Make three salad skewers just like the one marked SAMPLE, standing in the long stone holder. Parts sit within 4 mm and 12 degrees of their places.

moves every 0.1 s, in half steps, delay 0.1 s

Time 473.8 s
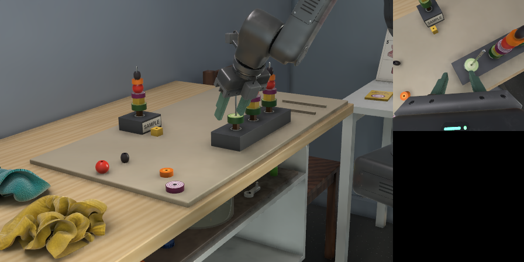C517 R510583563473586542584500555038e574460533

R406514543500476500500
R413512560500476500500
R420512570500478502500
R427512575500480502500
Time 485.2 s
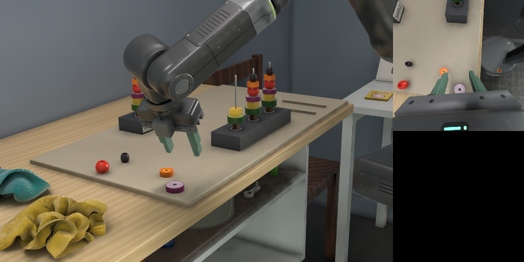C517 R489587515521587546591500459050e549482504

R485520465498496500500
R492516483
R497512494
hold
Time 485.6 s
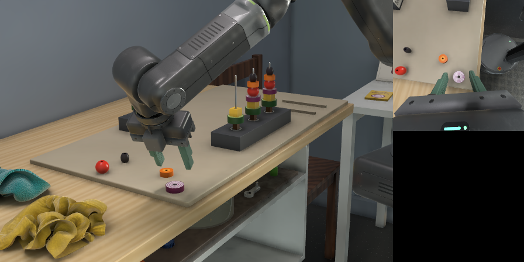C517 R485591508520587546592500461050e546488499

hold
hold
R502514502500500500497
R502526504500500500496
R500538504
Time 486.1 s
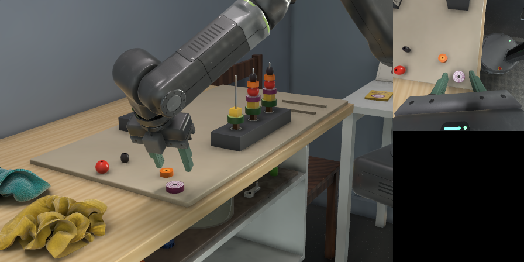C517 R485592508520587546592500461050e546489498

R500542502
R502536500500500502497
R502524500
R502514502
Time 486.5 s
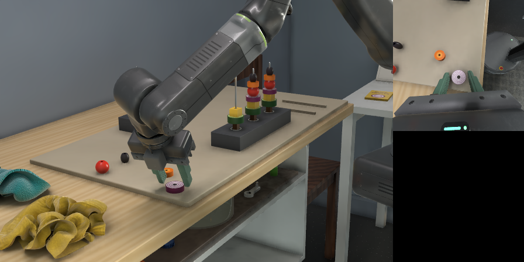C517 R485600509520587546592500461044e543493497

hold
hold
R500500500500500500497
hold
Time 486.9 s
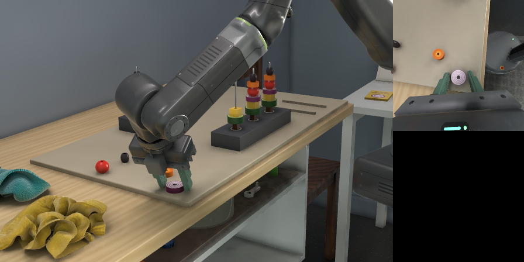C517 R485602509519587546592500461041e542493497

R502502500500500500497
hold
R502500502500500500497
hold
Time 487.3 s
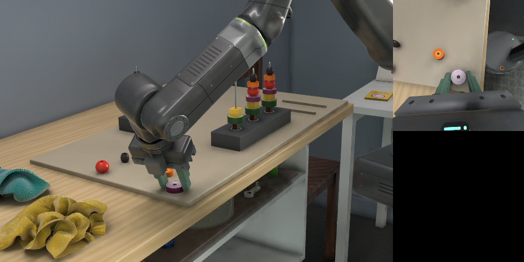C517 R485602508519587546592500461038e542493497

hold
hold
R502482502
R505462508
R515446527
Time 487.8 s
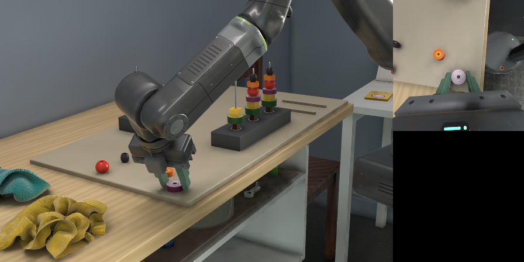C517 R485600509519587546592500461035e543492497

R524436546
R534438561
R539444573
R539448579
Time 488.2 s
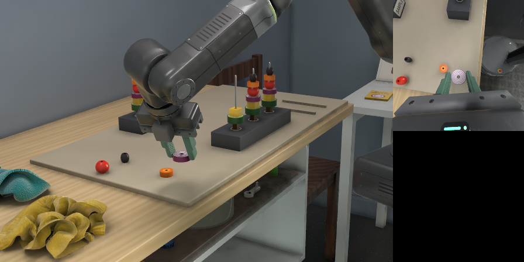C517 R491586520519587546592500461035e552479507

R541450579
R541450579
R541448579
R541448579
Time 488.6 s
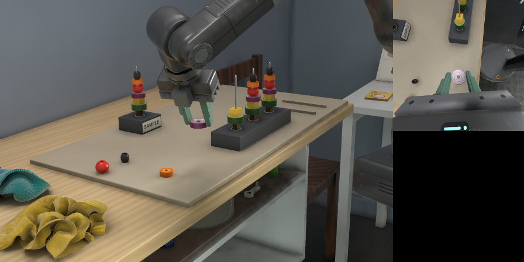C517 R500574537519587546592500461035e563468517

R541448579
R541448579
R541450579
R541456579
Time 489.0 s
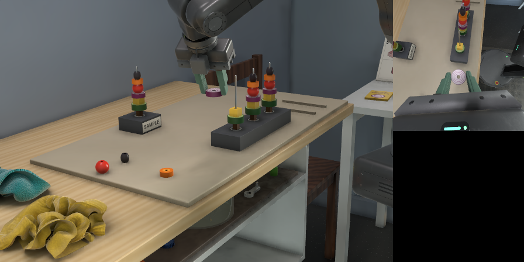C517 R509562554519587546592500461035e574460527

R541462579
R539474573
R534488563
R524506544
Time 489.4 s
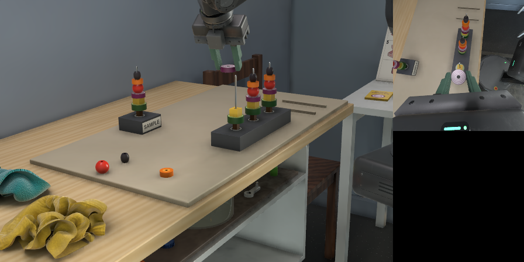C517 R517555568519587546592500461035e582456532

R515518527
R507518513
R504512504
hold
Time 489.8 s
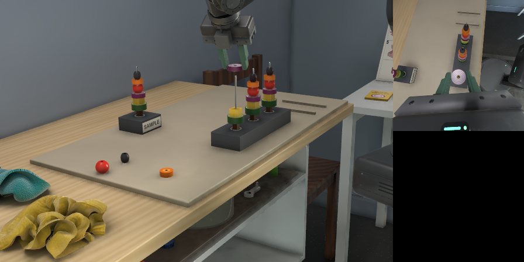C517 R520558575519587546592500461035e582456534

hold
hold
R502508502
R502516502
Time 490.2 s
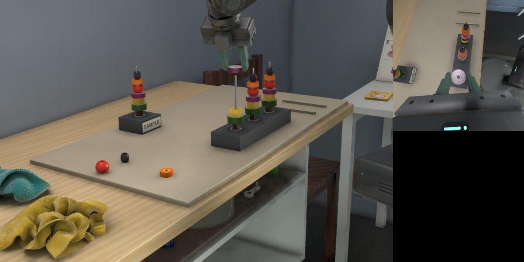C517 R521558575519587546592500461035e582456534

R502524500
R502530500
R502544500
R502558502
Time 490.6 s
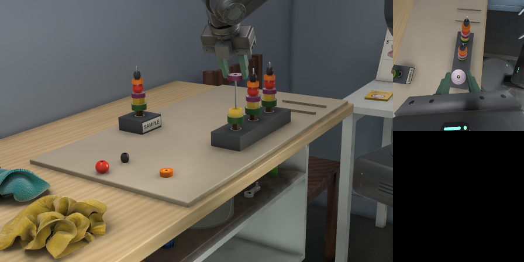C517 R521564575520587546592500461035e580457534

R502564502
R502562500
R502550500
R502534500500500500512
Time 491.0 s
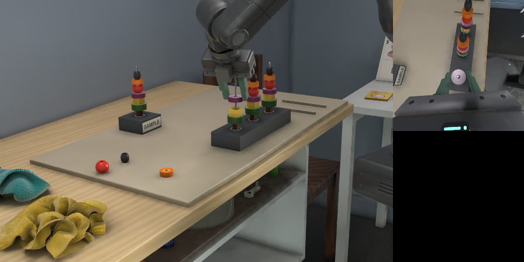C517 R521577575520587546592500461035e571461534

R502516500
hold
hold
hold
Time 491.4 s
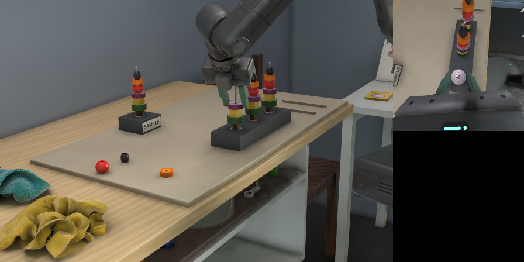C517 R521580575520587546592500461047e568463534

R502502502
hold
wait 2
R495490484
R485480465
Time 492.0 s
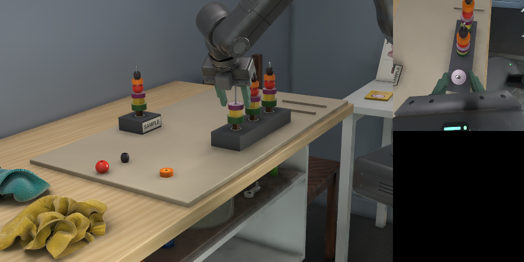C517 R520580575520587546592500461047e568463534

R463478451
R441486443500500500496
R421502445
R411516452
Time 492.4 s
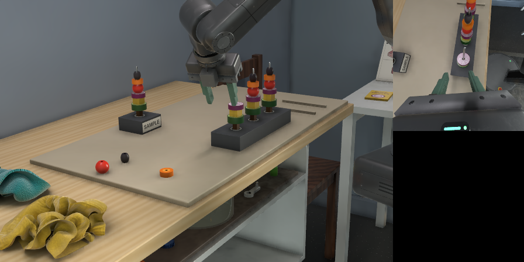C517 R507576562520586546592500461047e563466528

R408522456
R405522454
R405520454
R405520454
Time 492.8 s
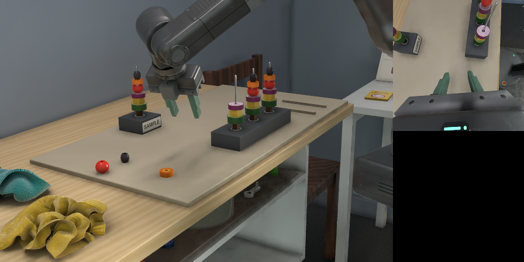C517 R486580553520586546592499461043e548478523

R407522454
R407522454
R407520454
R410520456
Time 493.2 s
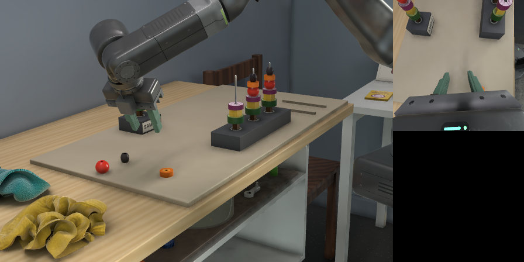C517 R467584544520586546592499461043e538490518

R418520459
R429518466
R447518475
R466520483
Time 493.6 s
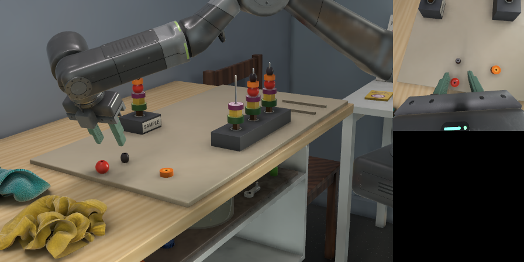C517 R448589535520586546592499461043e525514513

R485516491
R496510498
hold
hold
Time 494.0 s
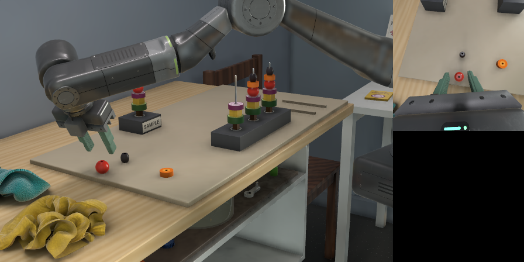C517 R446591534520587546592500461043e523518512

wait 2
R504512500500500500497
R504526502500500500496
R502538502
R502542500
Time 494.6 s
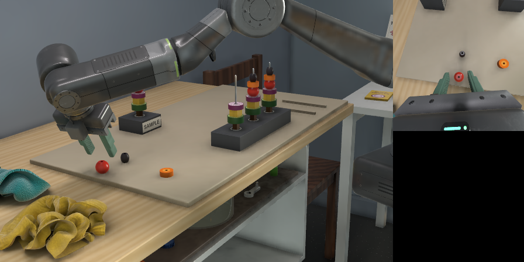C517 R446593534520586546592499461043e523519512

R504536500500500502497
R502524500
R504512500
hold
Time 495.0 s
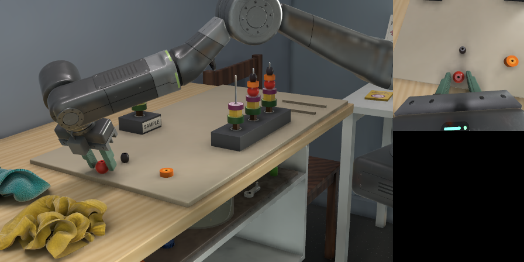C517 R446601534519587546592500461036e522522512

R502500500
R502500500500500500497
hold
R502500502500500500497
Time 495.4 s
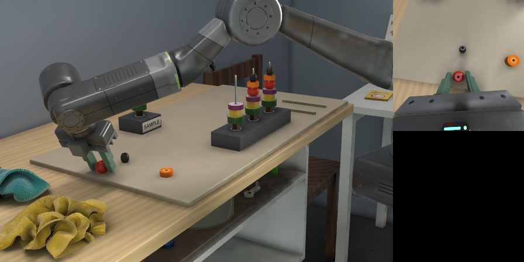C517 R446601534519587546592500461033e522523511

hold
R502500500500500500497
hold
hold
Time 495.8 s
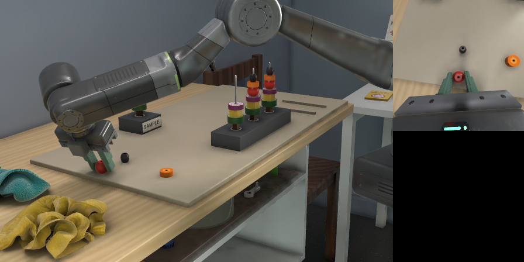C517 R446601534520587546592500461028e521523511

hold
R506480503
R513458507
R534440517
R555436529
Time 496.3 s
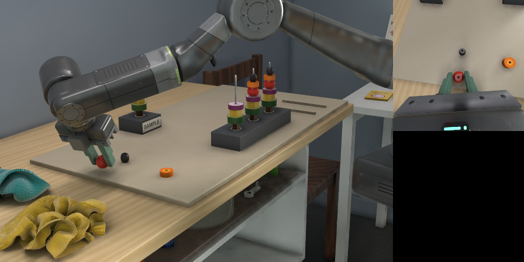C517 R447597535520587546592500461028e523519512

R572438540
R582446545
R587448546
R587448548
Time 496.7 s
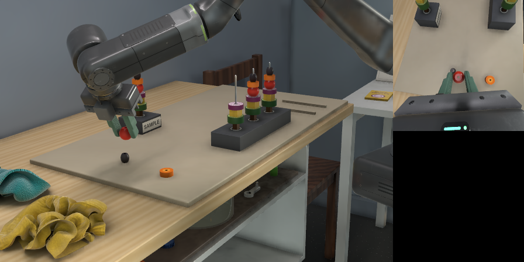C517 R461584543519587546592500461028e534497517

R587450548
R587450546
R585450546
R585450548
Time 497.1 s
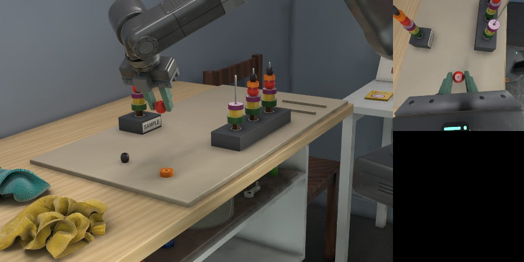C517 R482571554519587546592500461028e552474525

R587450548
R587450548
R587454548
R587460548
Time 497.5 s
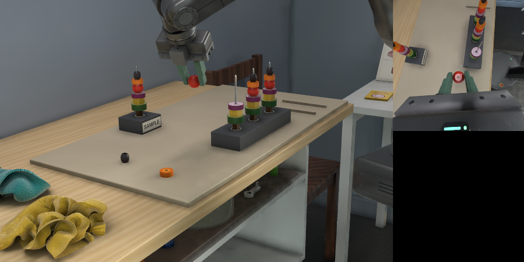C517 R499561563519587546592500461028e565465529

R580470545
R570484540
R553502529
R534516519
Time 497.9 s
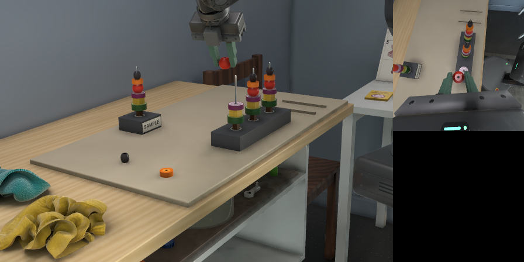C517 R516554573519587546592500461028e581457533

R517518509
R506514503
hold
hold
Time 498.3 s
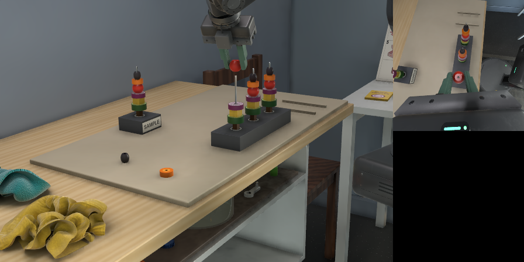C517 R521557575519587546592500461028e583456534

hold
R502510500
R502520500
R502532500
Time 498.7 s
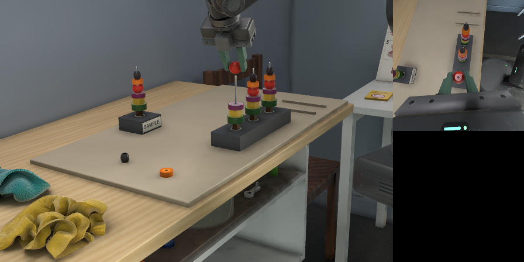C517 R521559575520587546592500461028e582456534

R502540500
R502556502
R502570502
R502562500
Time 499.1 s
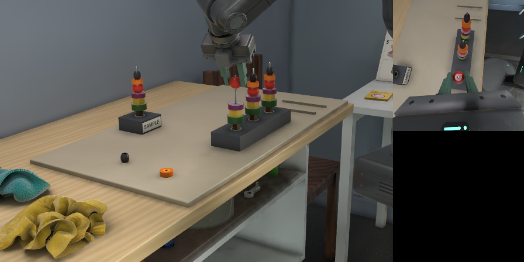C517 R521569575520586546592500461028e577459534

R502542500500500500513
R502522500
hold
hold
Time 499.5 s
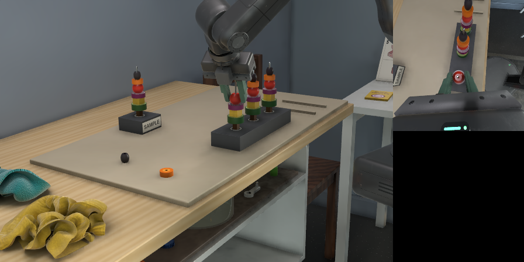C517 R521577575520586546592500461041e570462534

hold
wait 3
R497492488
R489482471
R478480452
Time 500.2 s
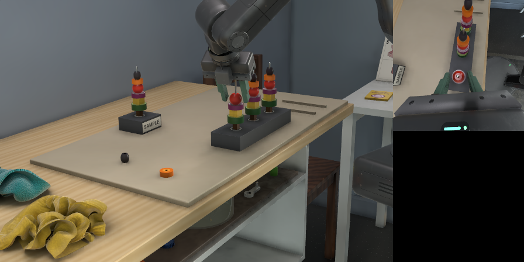C517 R520576574520586546592500461041e570462534

R464486437
R452506432
R443524431
R439532431
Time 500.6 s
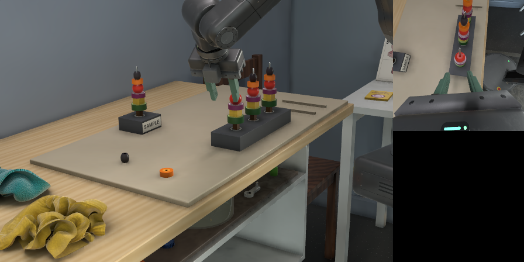C517 R512573562520586546592500461041e568463528

R439532431
R439532431
R442532433
R442532433
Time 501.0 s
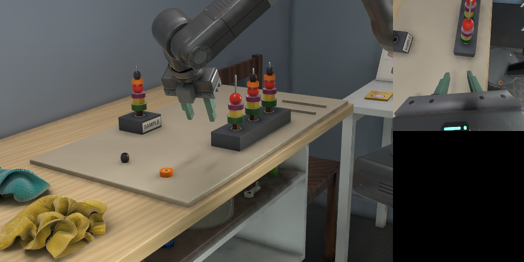C517 R498580546520586547592500461041e556472520

R444530435
R451526444
R460524453498498502500
R473524468
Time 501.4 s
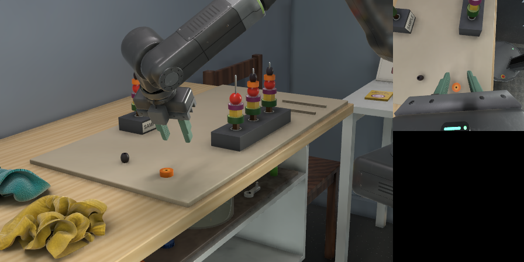C517 R484587531520586547592500461041e545484510

R484522481
R493516493
R498510498
hold
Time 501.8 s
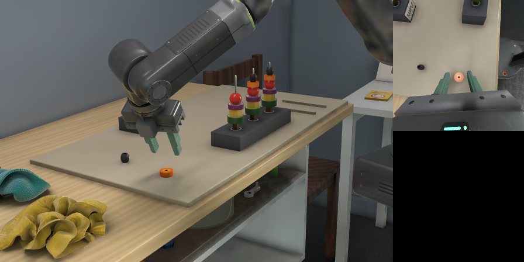C517 R481591528519587546592500462041e543487509

hold
hold
R502514502500500500497
R502526502500500500496
R502538502
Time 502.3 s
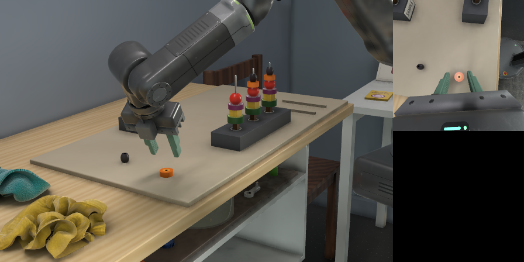C517 R480592528519587546592500462041e542488508

R502542500
R502538500
R502524500
R502512502
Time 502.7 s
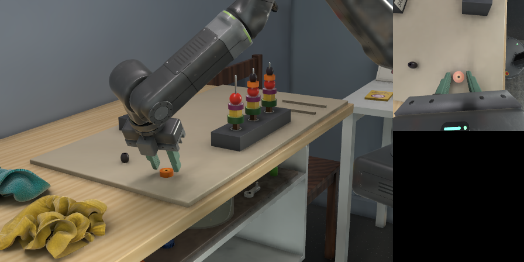C517 R480600528519587546592500462037e539492507

hold
R502502500
R502500500500500500497
R502500500500500500496
hold
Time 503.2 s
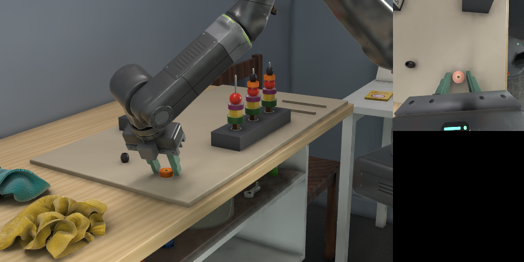C517 R480602528519587546592500462037e538493507

hold
R502502500500500500497
hold
R502502502500500500497
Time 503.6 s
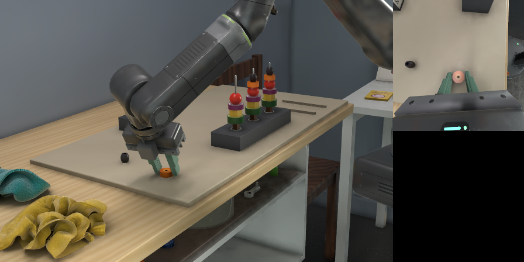C517 R480602528519587546592500462030e538493507

hold
hold
hold
R502482502
R507460505
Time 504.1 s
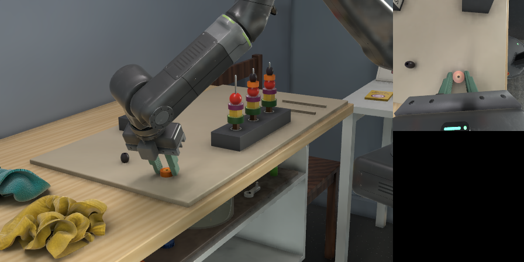C517 R481601528520586546592500462028e538493507

R518442520
R529432535
R543430550
R549436558
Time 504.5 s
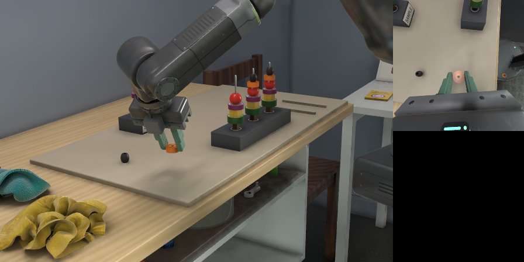C517 R486586535519587546592500462028e547481513

R554440563
R554440563
R554438563
R554438563
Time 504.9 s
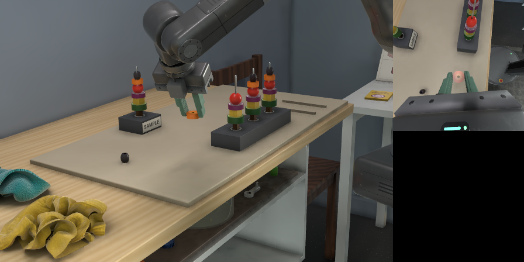C517 R498572548519587546592500462028e560469522

R554440563
R554442565
R554446565
R554454565
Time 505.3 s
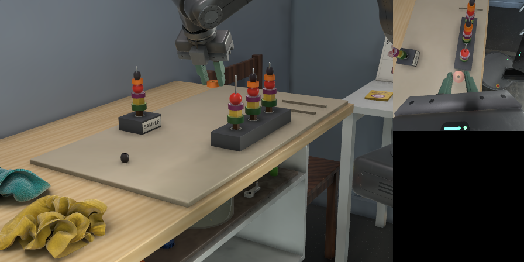C517 R508561561519587546592500462028e571462527

R552468562
R547484554
R534504539
R520518524
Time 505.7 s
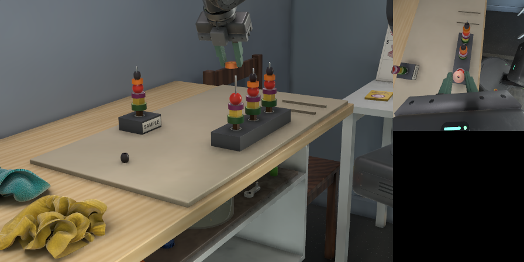C517 R519555573519587546592500462028e582456533

R509520511
R504512504
hold
hold
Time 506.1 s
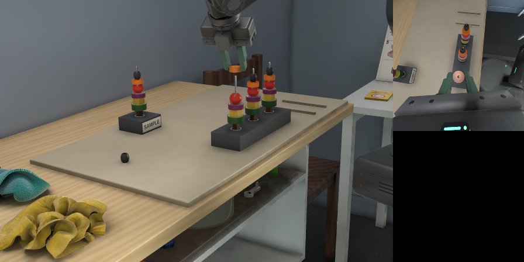C517 R521558575519587546592500462028e582456534

R502510500
R502518500
R502522500
R502526500
R502536500
